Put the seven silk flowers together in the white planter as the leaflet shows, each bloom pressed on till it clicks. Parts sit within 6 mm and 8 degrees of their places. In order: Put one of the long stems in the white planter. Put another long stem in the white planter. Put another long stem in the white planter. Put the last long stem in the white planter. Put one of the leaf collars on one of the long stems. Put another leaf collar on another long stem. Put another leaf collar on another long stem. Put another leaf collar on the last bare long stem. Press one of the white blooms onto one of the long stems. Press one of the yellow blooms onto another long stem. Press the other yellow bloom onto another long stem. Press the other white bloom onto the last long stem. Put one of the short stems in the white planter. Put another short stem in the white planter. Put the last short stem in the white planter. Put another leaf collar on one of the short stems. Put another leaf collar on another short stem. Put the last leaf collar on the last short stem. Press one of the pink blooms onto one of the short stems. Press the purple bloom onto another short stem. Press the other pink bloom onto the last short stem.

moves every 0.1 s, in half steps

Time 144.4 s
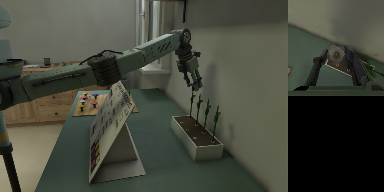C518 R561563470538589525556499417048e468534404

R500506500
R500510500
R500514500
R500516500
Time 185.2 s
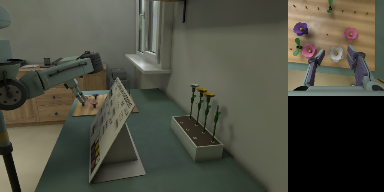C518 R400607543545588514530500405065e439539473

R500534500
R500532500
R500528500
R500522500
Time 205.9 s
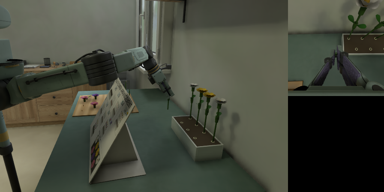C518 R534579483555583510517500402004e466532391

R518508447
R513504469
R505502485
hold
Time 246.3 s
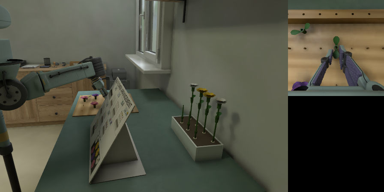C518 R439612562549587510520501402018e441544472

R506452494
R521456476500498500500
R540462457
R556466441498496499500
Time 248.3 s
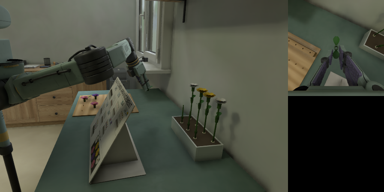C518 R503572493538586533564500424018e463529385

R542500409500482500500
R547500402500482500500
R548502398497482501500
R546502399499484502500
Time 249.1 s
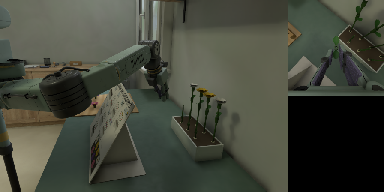C518 R522572454529586541580501441018e453541355

R546502397498492499500
R545500401
R544500403
R541500406500500500500
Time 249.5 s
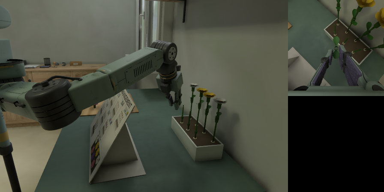C518 R534572429528586542583500445018e449545349

R532500420
R521500446
R514500467
R505500485
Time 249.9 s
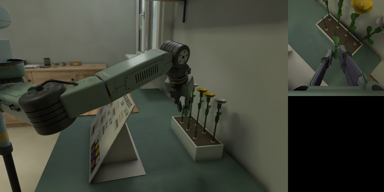C518 R539572416527586542584501445018e447546347

R502500494
R501500498
hold
hold
hold
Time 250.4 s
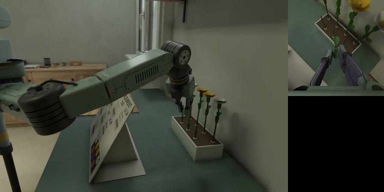C518 R539572415528586542583500445018e447546347

Re492468497
Re488444498
R500498500e485440499
Re488442504
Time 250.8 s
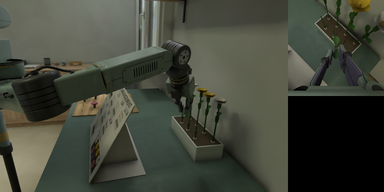C518 R539572415527587542583500445018e445537347

Re488454504
hold
hold
hold
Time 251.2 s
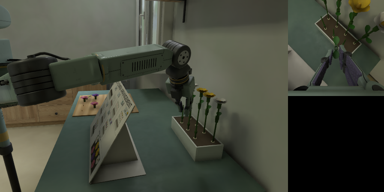C518 R539572415528587542583500445018e443531347

R510502501
R524502504
R543506511
R553508512498500499500
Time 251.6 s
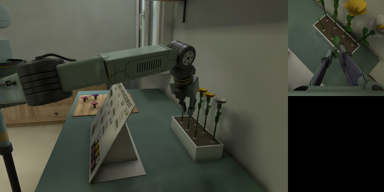C518 R544573416527586542583501445018e447532351

R549510511
R533512507
R518514504
R508514501
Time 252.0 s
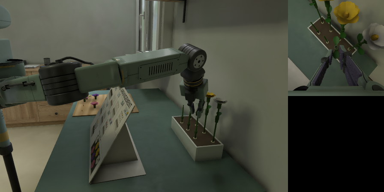C518 R552576418527587541583500445018e453535358

R504516499
R500518500
R498522499
R499524497
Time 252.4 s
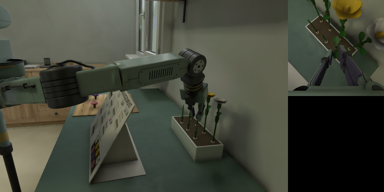C518 R552579418528587541583500445018e453537357

R498530495
R496536494
R497538497
R498536499
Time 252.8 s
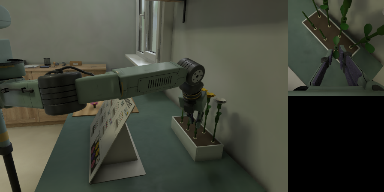C518 R552587417528587541583500445018e452540355

R498532499
R501526498
R501516498
hold
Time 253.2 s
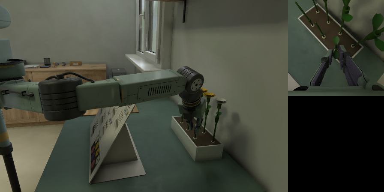C518 R552592417528587541583500445018e453543354

hold
hold
R500500500500498500513
hold
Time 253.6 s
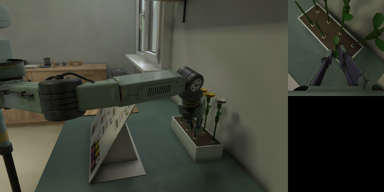C518 R552592417527587541584500445019e452543354

hold
hold
hold
hold
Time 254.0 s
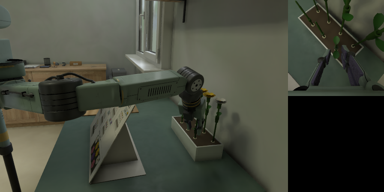C518 R552592417527587542584500445031e453543354

R499494497
R494486492
R489474483
R483466475
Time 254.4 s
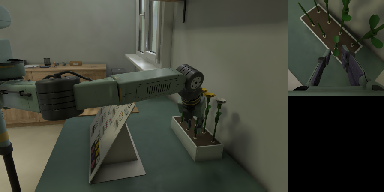C518 R551589415528587542584500445031e451541353

R480458485
R480452504
R478446533500502500493
R473440558
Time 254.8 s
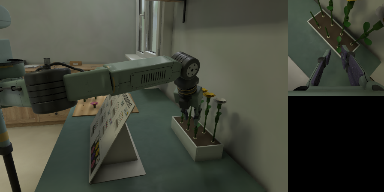C518 R547581415528587542584500445031e448536351

R467448577500504500500
R458468591500506500500
R451486597500506500500
R449496597501506503500
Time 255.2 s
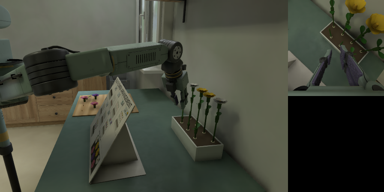C518 R537571435530587540581499442024e448527354

R449500597501508503500e511486523
R449500597500508500500e516492527
R449502599500510500500e523504531
R449500599500510500500e527502539
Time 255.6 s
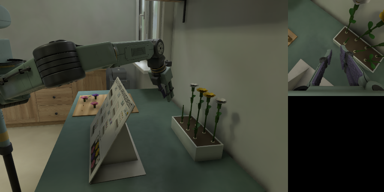C518 R526571456532587538577499436024e451525361

R449500599502510501500e529506544
R448500601502512501500e530502553
R449502599500514500500e534510561
R447498598500514500500e531500570
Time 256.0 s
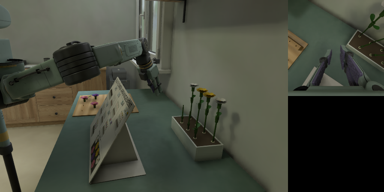C518 R514571477535587535571500430024e458526372

R447500598500514500500e529502574
R449500599500514500500e529506582
R449500599500514500500e522498588
R449500597500514500500
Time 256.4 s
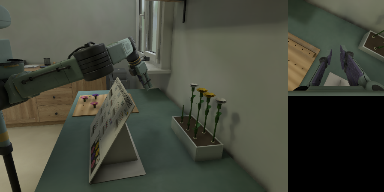C518 R503571498538587531563500422024e464526390

R448498596501514498500e513498598
R446500594501514498500e512514599
R437504590500514500500e504508599
R428506581500514500500
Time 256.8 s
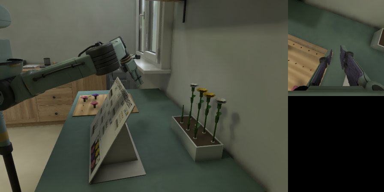C518 R490572519542587526554500416024e465526412

R418510573501514498500
R411522562501514498500
R410528553502512501500
R406530552502512501500
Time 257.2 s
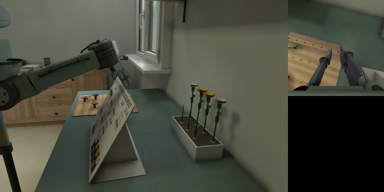C518 R471576532545587523545500411024e462524430

R408530553500512500500
R410530553500510500500
R408532553500510500500
R406530552500510500500
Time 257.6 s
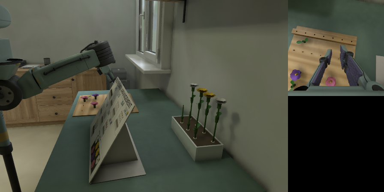C518 R451582544547586518537500407024e455526448

R405530554500510500500
R408530553500508500500
R408530553500506500500
R408530553502504501500
